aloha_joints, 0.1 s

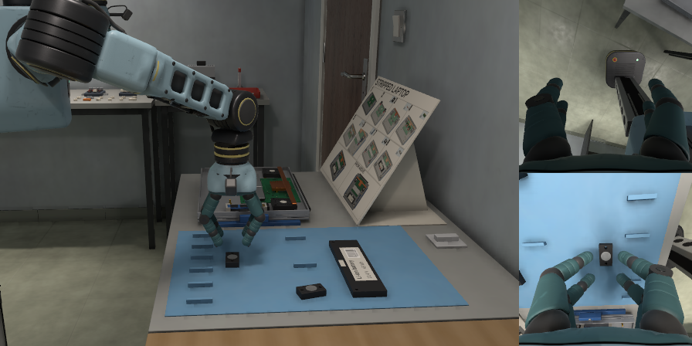R joints 39 102 -61 123 -94 67 50, 327 -416 53, 0 0 -100, -91 41 0, 32, tips 19 -24 131, 19 24 131, -19 24 131, -19 -24 131. L joints 120 75 -75 144 -48 108 -13, 239 222 307, 0 0 -100, 0 -100 0, 112, tips 19 66 131, 19 -66 131, -19 -66 131, -19 66 131. Torso joints 676. Base. Camera -30 -1238 427, 43 86 -28, 90 -44 0
[2.099, 1.310, -1.318, 2.510, -0.846, 1.878, -0.235, 1.00, 0.019, 0.066, 0.131, 0.019, -0.066, 0.131, -0.019, -0.066, 0.131, -0.019, 0.066, 0.131, 0.682, 1.773, -1.072, 2.154, -1.648, 1.167, 0.865, 0.29, 0.019, -0.024, 0.131, 0.019, 0.024, 0.131, -0.019, 0.024, 0.131, -0.019, -0.024, 0.131, 0.676, 0.000, 0.000, 0.000]

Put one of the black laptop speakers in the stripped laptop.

[2.099, 1.309, -1.318, 2.510, -0.846, 1.878, -0.235, 1.00, 0.019, 0.066, 0.131, 0.019, -0.066, 0.131, -0.019, -0.066, 0.131, -0.019, 0.066, 0.131, 0.667, 1.757, -1.087, 2.142, -1.671, 1.144, 0.870, 0.28, 0.019, -0.023, 0.131, 0.019, 0.023, 0.131, -0.019, 0.023, 0.131, -0.019, -0.023, 0.131, 0.676, 0.000, 0.000, 0.000]
